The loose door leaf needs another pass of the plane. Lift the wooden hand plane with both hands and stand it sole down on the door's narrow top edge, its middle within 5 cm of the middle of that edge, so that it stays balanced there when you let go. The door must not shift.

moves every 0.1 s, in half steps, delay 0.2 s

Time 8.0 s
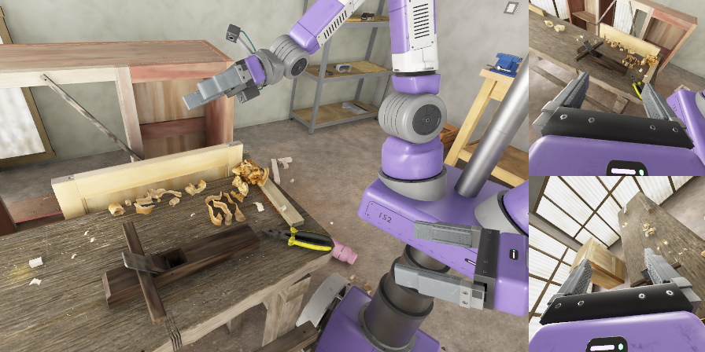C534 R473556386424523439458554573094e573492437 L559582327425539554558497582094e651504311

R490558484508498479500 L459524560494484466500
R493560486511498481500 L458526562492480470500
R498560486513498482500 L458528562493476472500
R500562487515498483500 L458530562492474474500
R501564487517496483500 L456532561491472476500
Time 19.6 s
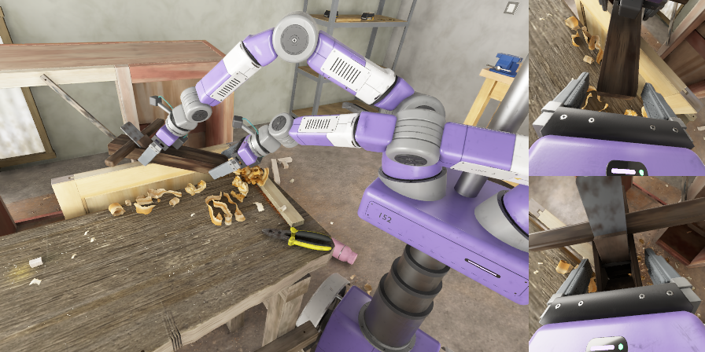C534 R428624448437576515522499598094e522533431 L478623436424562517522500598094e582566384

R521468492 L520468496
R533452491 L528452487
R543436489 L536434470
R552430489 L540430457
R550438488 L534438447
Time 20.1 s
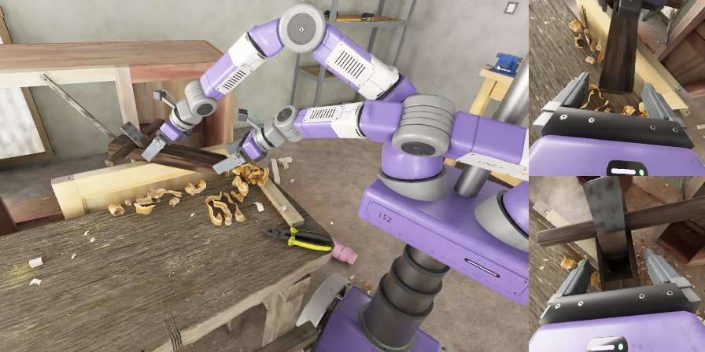C534 R432618446437577514522500598094e526526430 L482617435424562517522500598094e582556379

R543454489 L523454447
R528472493 L511472457
R517484497 L506484472
L504494486
hold
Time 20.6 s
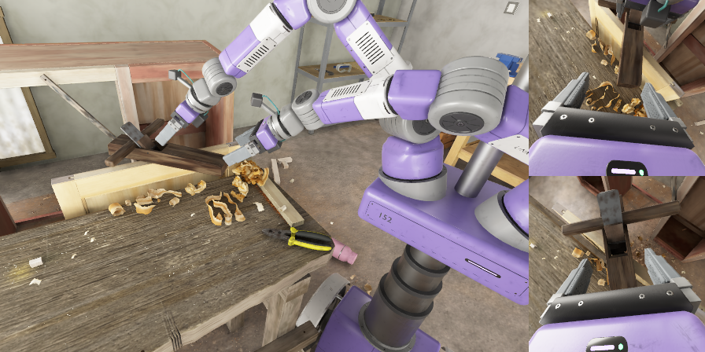C534 R443604444437576514522500598094e537511427 L490603422424562517522500598094e585537365

L500500500
hold
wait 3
R498502499
hold
hold
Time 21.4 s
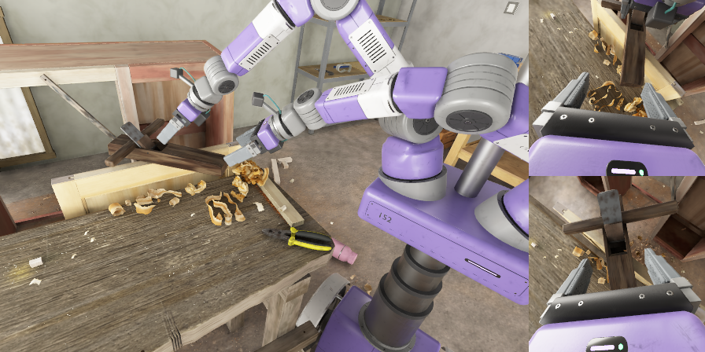C534 R444604444437577514522500598094e538510427 L490602420424563517522500598094e585536363

hold
hold
hold
hold
hold
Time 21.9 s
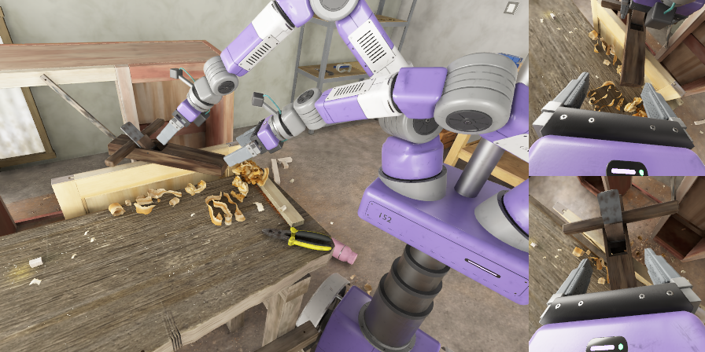C534 R444604444437577514522500598094e538511427 L490602420424563517522500598094e585536363

hold
hold
hold
hold
hold
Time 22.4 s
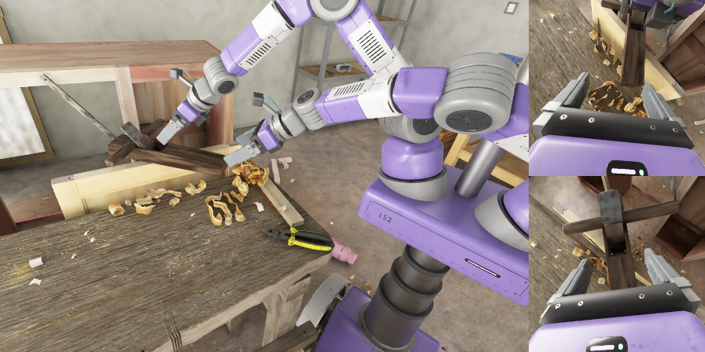C534 R444604444437577514522500598094e538511427 L490602420424563517522500598094e585536363

done
